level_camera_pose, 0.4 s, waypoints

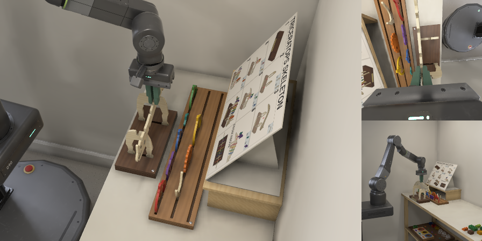R -72 874 823, 2 100 -1, -97 2 25, 5. Camera 1072, 0 76 65, 100 0 0
R482718456502600499403502525005

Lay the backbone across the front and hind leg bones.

R475721455500600500403500525000
